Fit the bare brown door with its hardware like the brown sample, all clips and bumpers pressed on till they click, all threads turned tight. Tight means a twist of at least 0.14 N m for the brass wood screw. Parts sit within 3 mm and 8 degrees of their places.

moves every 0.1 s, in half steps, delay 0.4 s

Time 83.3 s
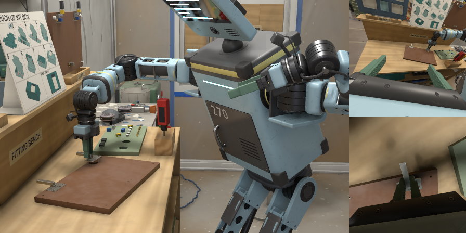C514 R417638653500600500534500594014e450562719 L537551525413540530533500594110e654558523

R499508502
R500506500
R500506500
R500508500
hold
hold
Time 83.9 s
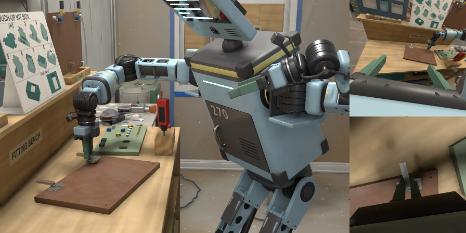C514 R417640653500600500534500594014e450563719 L537551525413540530533500594110e654558523

hold
R500504500
R500508500
R500510500
R500510500
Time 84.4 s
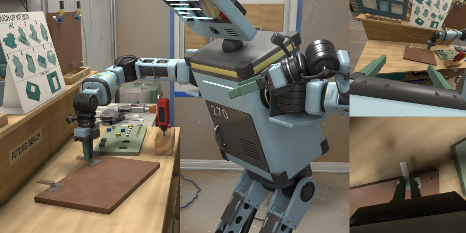C514 R417641653500600500534500594013e450564719 L537551525413540530533500594110e654558523

hold
hold
R500506500
R500502500500500500514
hold
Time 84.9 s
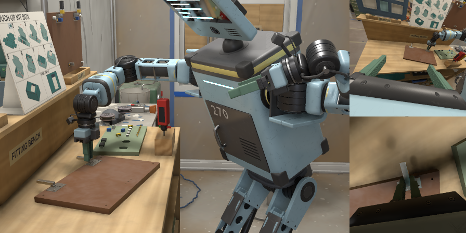C514 R417642653500600500534500594013e450564718 L537551525413540530533500594110e654558523

hold
hold
R502498501
R502490501
R500482500500500500504
R500474500
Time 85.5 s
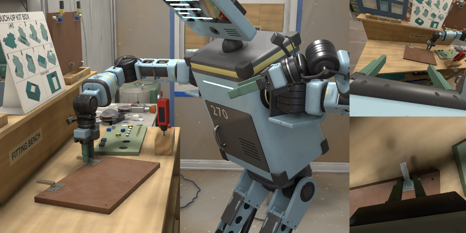C514 R417642653500600500534500594027e450564718 L537551525413540530533500594110e654558523

R499468504
R500466519500498500500
R501470540500496500500
R503480573500494500500
R505492599500492500504e548496577
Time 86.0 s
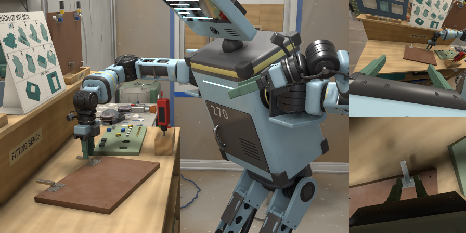C514 R417638653500600500534500594031e451563719 L537551525413540530533500594110e654558523

R507500610500492500500
R507500610500492500506
R507498612500492500500
R507500612501492498500
R505500609500492500500
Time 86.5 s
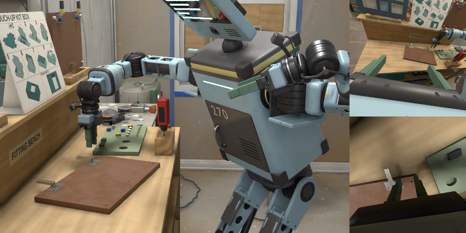C514 R418632671500600500530500596036e458561732 L537551525413540530533500594110e654558523

R505500609502492501503
R507502612502492501500
R507504612500492500500
R505506611500492500500e556512527
R505506609500492500500e552514522
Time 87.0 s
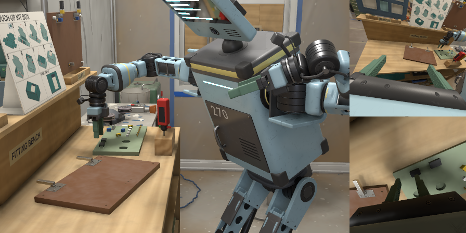C514 R420632702499600499522501598041e476564751 L537551525413540530533500594110e654558523

R505506609500492500500e546514520
R505508609502492501500e539508515
R505510609502492501500e532506513
R505508609500492500500e525504508
R506508608500492500500e518504504
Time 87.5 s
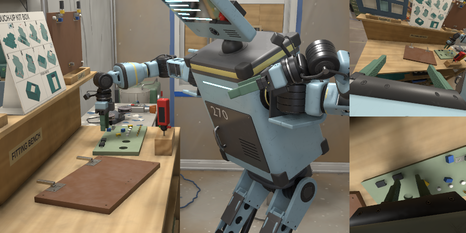C514 R422633732500600499514501599040e492567760 L537551525413540530533500594110e654558523

R506506597502492501500e509502503
R504506575502494501500e504502501
R502504551502496501500
R500502532
R501502517500498500500
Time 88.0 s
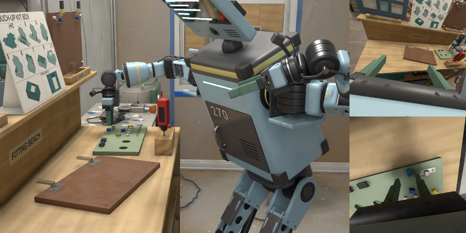C514 R425635762500600499507501600040e500568763 L537551525413540530533500594110e654558523

R501502509
hold
hold
hold
hold
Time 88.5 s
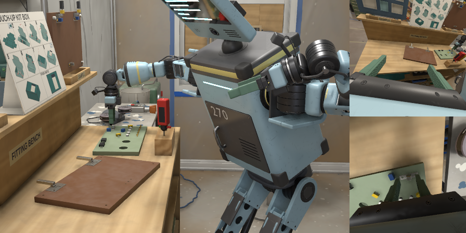C514 R425636773500600500504500600040e501569764 L537551525413540530533500594110e654559523

R504512501500500500488
R508522503500500500484
R506526502
R502524501
R500518500
R500510500
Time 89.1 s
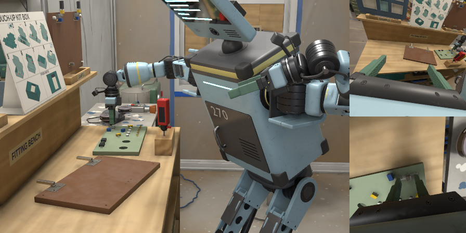C514 R426638774500600500503500600028e501569764 L537551525413540530533500594110e654559523

hold
R500502500
R500500500500500500476
hold
hold
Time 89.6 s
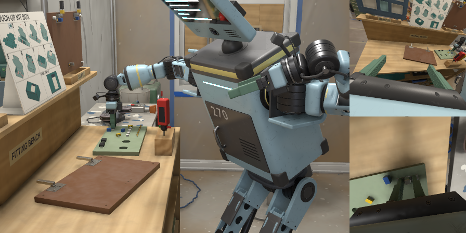C514 R426643774500600500503500600024e500569763 L537551525413540530533500594110e654559523

hold
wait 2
R500484500
R500466494
R506454470500502500500
R512452445e525502508
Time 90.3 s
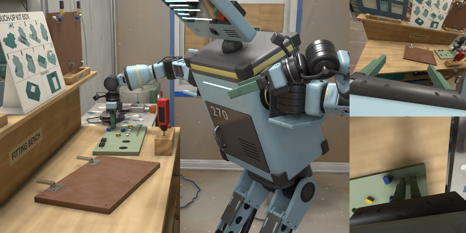C514 R426643774500600500503500600013e500569763 L537551525413540530533500594110e654559523

R517468419500504500500e521506505
R520488403501506498500e514502503
R520500395501506498500e506500502
R523502394498506499500
R522500396498506499500
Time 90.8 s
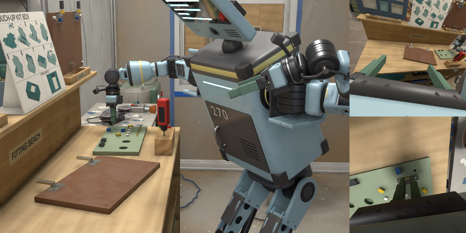C514 R428633765499600500505500600013e504569765 L537551525413540530533500594110e654558523

R522500396498506499500
R521500393498506499500e474500496
R521500393500504500500e466502489
R520500395500504500500e458498486
R522500398498506499500
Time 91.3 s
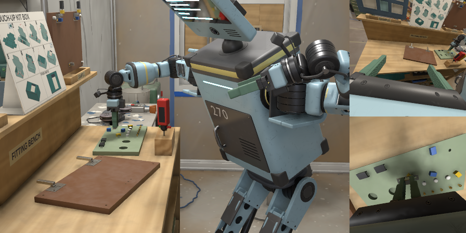C514 R433633737500600500511500599013e505568765 L537551525413540530533500594110e654558523

R520500395498506499500
R520500395500506500500
R520500395500506500500
R522500396498506499500
R522500396498506499500
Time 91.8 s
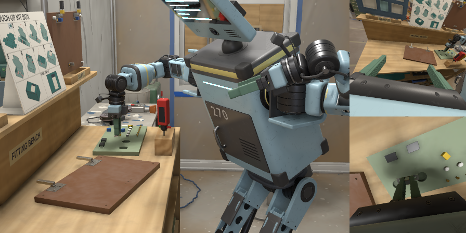C514 R439633708499600500516500599013e495567762 L537551525413540530533500594110e654558523

R520500395500506500500e419486439
R520500395500506500500e419482426
R520500397500506500500e424484420
R522502396499506497500e429490415
R520500395498506499500e435492404
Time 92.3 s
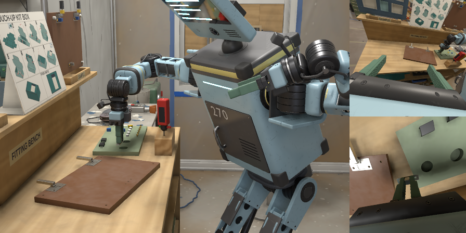C514 R445633678499600500521500598013e475565750 L537551525413540530533500594110e654558523

R520498395500506500500e441494398
R522500396500504500500e449494394
R520500395498504499500e459496396
R520498395498506499500e468498394
R520498395500506500500e476500391
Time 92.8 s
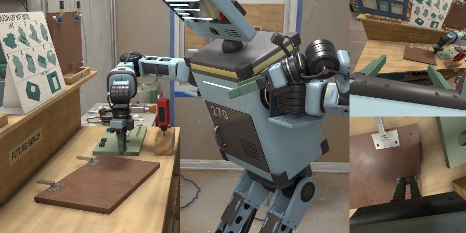C514 R450633649500600500527500596013e454561727 L537551525413540530533500594110e654558523

R522502398500506500500e484504391
R519506405499506502500e493506403
R515510417497504501500e499508415
R510520444498502499500
R506528475
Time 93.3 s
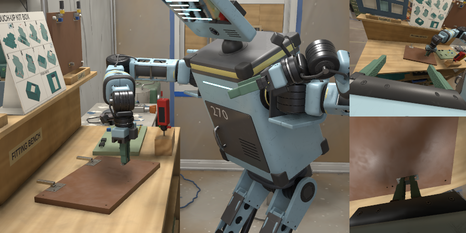C514 R456633620500600501531499595013e444560697 L537551525413540530533500594110e654558523

R501522492
R499514497
R500508500
hold
hold
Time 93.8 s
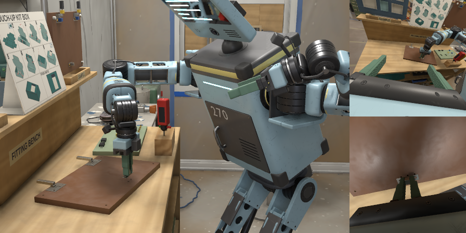C514 R459637604500600500534500594013e443563677 L537551525413540530533500594110e654559523

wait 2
R502502501
R504506501
R503508503
R501508503
R500508500
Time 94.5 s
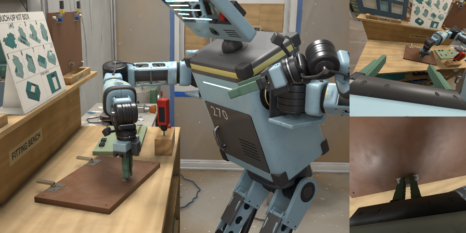C514 R459639604500600500534500594013e443564677 L537551525413540530533500594110e654559523

R500510500
R500512500
R500510500
hold
R500502500
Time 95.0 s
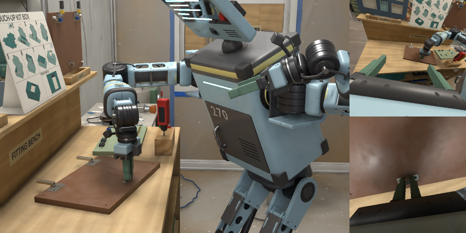C514 R459641605500600500534500594013e443566677 L537551525413540530533500594110e654559523

hold
hold
R500502500500500500511
hold
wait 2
R500496500
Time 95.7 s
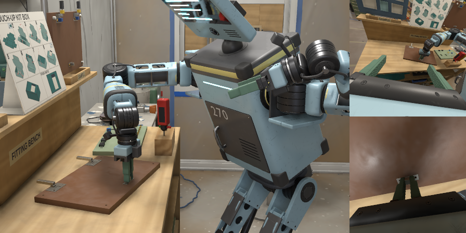C514 R459643605500600500534500594013e443567677 L537551525413540530533500594110e654558523

R500488500
R500476500500500500504
R500468500
R497464509
R489466526
R479474550501498503500e499476552
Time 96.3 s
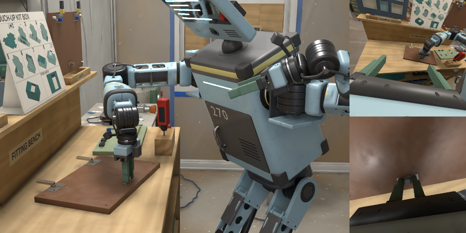C514 R459642605500600500534500594024e443566677 L537551525413540530533500594110e654559523

R465486579501496504500e502480581
R459496598503496505500e507490599
R459500604503496505503e514494604
R457498604501494504500
R457500604501494504500
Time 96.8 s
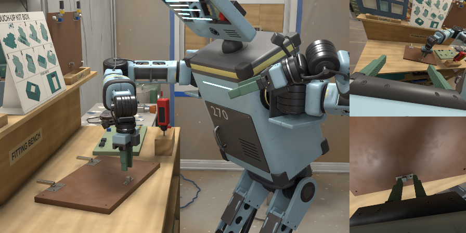C514 R457633610499600500534500594028e443561684 L537551525413540530533500594110e654558523

R457500604503496505500
R457500604503496505500
R457498604503496503500e549500588
R457498604503496503500e554498585
R457498604503494505504
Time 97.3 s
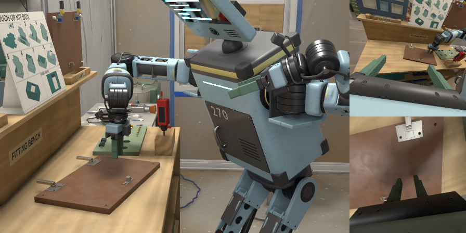C514 R446632638494600500529501596031e448560713 L537551525413540530533500594110e654558523

R462500606503494505500
R470500608502496507500
R482502610503496505500
R497502611503494505500
R512502609501496504500
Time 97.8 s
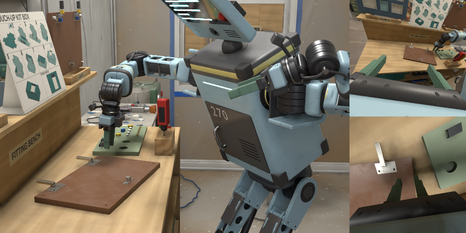C514 R434632667491600502524500597035e462561738 L537551525413540530533500594110e654559523

R525504608500496506500
R532504606502494507500
R535504604503494505500e609518541
R535504604501496504500e611520529
R535506604501496504500e607516519
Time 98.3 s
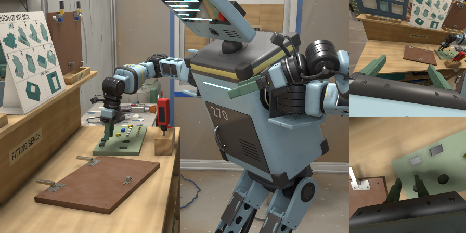C514 R431633698486599503520500598035e485566757 L536551525413540530533500594110e654559523

R535506604501496504500e600510510
R534504606503496505500e595504505
R534504606503494505500e587500500
R535504604501494504500e580500495
R535506604501496504500e570502492
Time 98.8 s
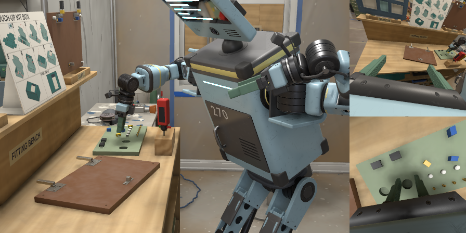C514 R441634727480598502515501599035e516571767 L537551525413540530533500594110e654558523

R535504604501496504500e558504490
R531504601501496504500e552504490
R529504590503496505500e537504491
R521502568503496505500e523506493
R514502545
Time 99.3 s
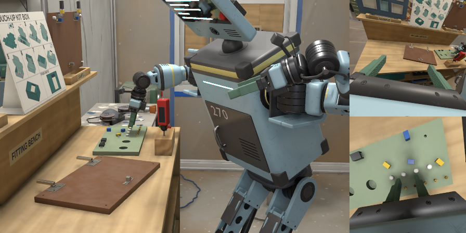C514 R451635756476597502511501599035e539572766 L537551525413540530533500594110e654558523

R509502528
R505500516
R502500507500500500500
hold
hold
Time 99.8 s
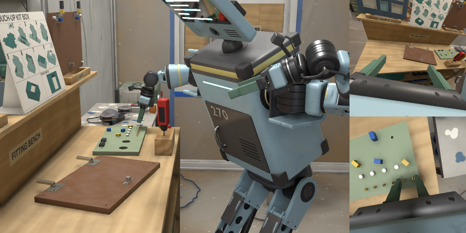C514 R458636777472596502507500600035e548573764 L537551525413540530533500594110e654558523

hold
hold
R499512502500500500488
R499524504500500500484
R499528502
R500526500
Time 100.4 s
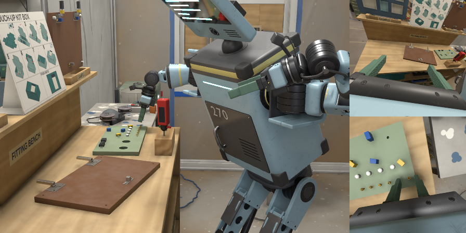C514 R459636779472596502507500600035e549573764 L537551525413540530533500594110e654558523

R500518500
R500510500
R500504500
hold
R500500500500500500481
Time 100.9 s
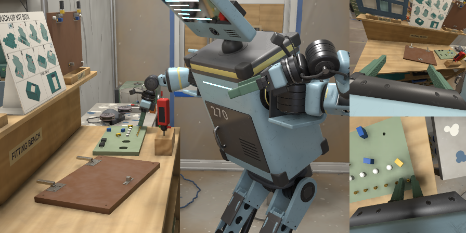C514 R459642780472596502507500600019e548574764 L537551525413540530533500594110e654558523

hold
hold
hold
hold
hold
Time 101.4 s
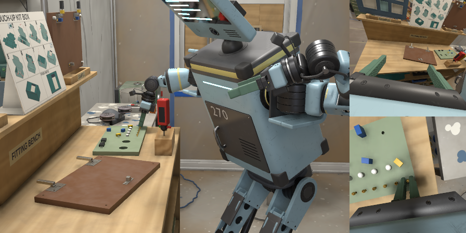C514 R459643780472596502507500600009e548575764 L537551525413540530533500594110e654558523

R500484500
R499466496
R492450474e502490501
R481444449500502500500
R469464422
R463488403500504500500
R460500398500504500500e454498510
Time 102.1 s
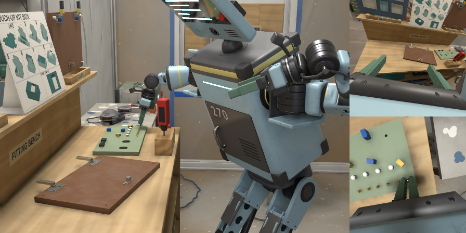C514 R458638779472596502507500600008e548573764 L537551525413540530533500594110e654558523

R460502398498504499500e446508509
R461502396498504499500e436508508
R461500396500504500500e426498507
R460500398500504500500e417496504
R460500398500504500500e408496499
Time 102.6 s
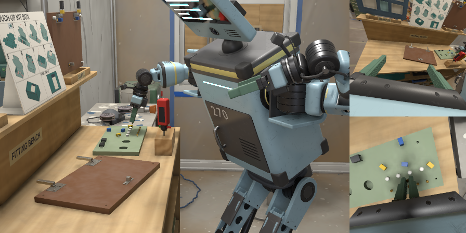C514 R449632755472596503510500599008e541570766 L537551525413540530533500594110e654558523

R461500396500506500500e399496492
R464502395e394492483
R465500396498504499500e393490473
R467498396498504499500
R470500395500504500500
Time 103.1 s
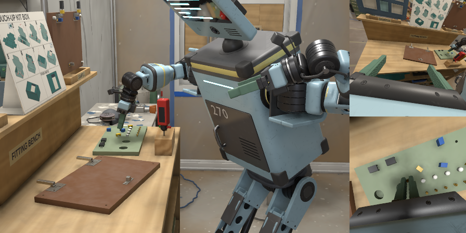C514 R438632727472596505514499599008e520571767 L537551525413540530533500594110e654558523

R472502394500504500500
R475500392500506500500
R475500392
R475500392497504501500
R474500394497504501500e416484411
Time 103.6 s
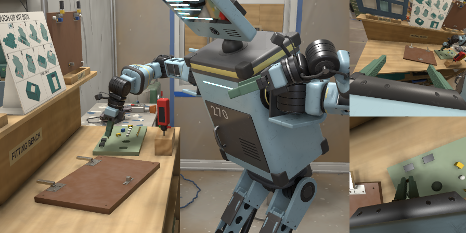C514 R428632698473596506518499598008e489567759 L537551525413540530533500594110e654558523

R472500394500504500500e422478406
R473498392500504500500e431484403
R475500392500504500500e441492398
R475500392500504500500
R475502392500504500500
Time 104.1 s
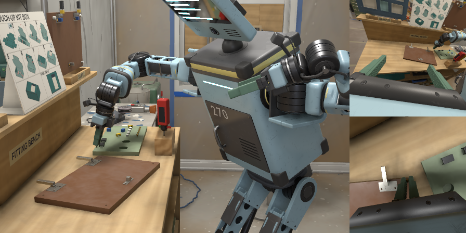C514 R421632668473596506523500597008e463562738 L537551525413540530533500594110e654558523

R475500392499504502500
R475498392497504501500
R474500394498504499500e483500393
R474500394500504500500
R473498392
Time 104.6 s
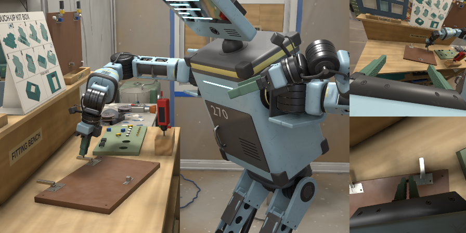C514 R414632639474596508527499596008e447559709 L536551525413540530533500594110e654558523

R475500392499504502500
R474502394
R476504401499504502500
R477508410
R485518438
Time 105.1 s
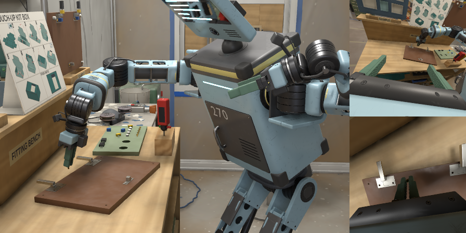C514 R406632609474596509531499595008e443561679 L537551525413540530533500594110e654558523

R492526468500500500500
R493524489
R496518499
hold
R500502500
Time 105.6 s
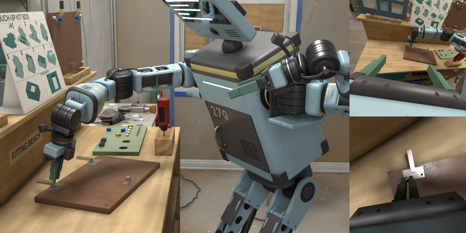C514 R401635587474596510533499594008e450567650 L537551524413540530533500594110e654558523

hold
hold
hold
R500504500
R498508499
R498510499e504498495
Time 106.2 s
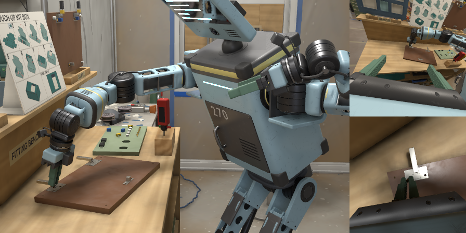C514 R401638586474596510533499594008e452570646 L537551525413540530533500594110e654558523

R498510499
R500508500
R500512500
R500512500
R500508500
R500500500
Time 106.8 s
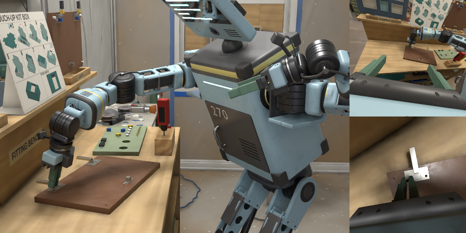C514 R400639586474596510533500594008e453570645 L537551525413540530533500594110e654558523

hold
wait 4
R500500500500500500510
R500500500500500500508
hold
R500494500
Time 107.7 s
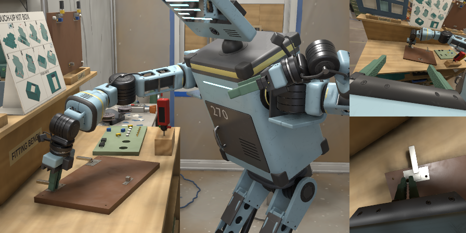C514 R400641586474596510533499594008e453572645 L537551525413540530533500594110e654558523

R500486500499500502504
R499474502
R499466502500500500504
R503462511
R509466530499500497500
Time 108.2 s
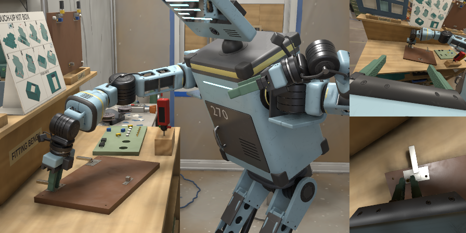C514 R401641586474596510533499594016e453571645 L537551525413540530533500594110e654558523

R516478560499498497500
R526490587499496497504
R531498601499496496500e471478619
R532500606499496496500e481478618
R534502606499496496500e491486615
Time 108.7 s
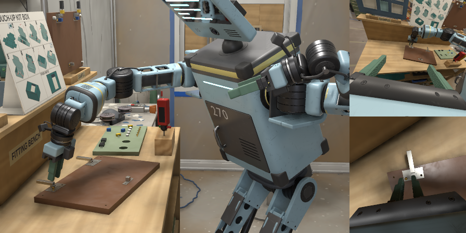C514 R401632589474596509533500594021e449566652 L537551524413540530533500594110e654558523

R533502608499496496504e500492614
R531500608499496496500e509490613
R531502608499496496500
R531502608501496496500
R532500606501496496504
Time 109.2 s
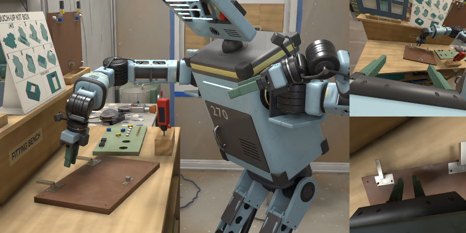C514 R410631615476597507530500596025e443561683 L537551525413540530533500594110e654558523

R534500606499496496500
R531500608499496496500
R532500606499496496500
R532500606499496496500
R532502606501494496500
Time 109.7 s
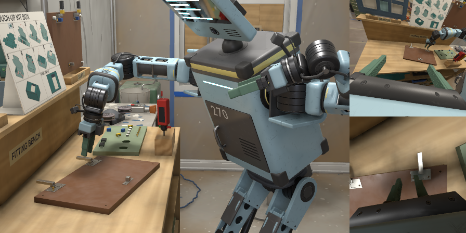C514 R419631644479598505526500597033e448560714 L537551525413540530533500594110e654558523

R532502606501494496503
R532504606499496496500
R532504606499496496500
R532504606501496496500e600518561
R532506606501496496500e603520551
